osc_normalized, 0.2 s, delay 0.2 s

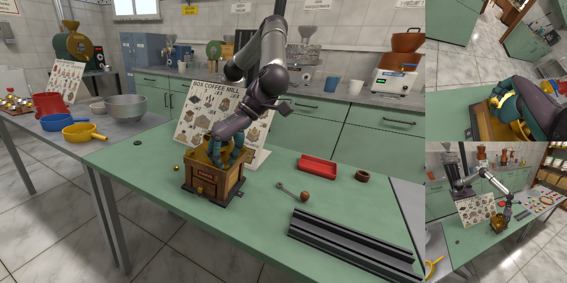R 667 274 139, 0 0 -100, 75 -67 0, 15, tips 11 31 124, 26 61 125, 6 62 125, -10 43 56, -22 42 51. Base. Camera 1069 461 419, -78 -44 -45, -51 86 4

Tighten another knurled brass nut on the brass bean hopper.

[-0.002, -0.001, -0.003, 0.010, 0.002, 0.308, 0.42, 0.011, -0.024, 0.002, 0.001, 0.035, 0.001, 0.002, 0.022, 0.001, 0.001, -0.014, 0.020, 0.001, -0.008, 0.013, 0.000, 0.000, -0.001]
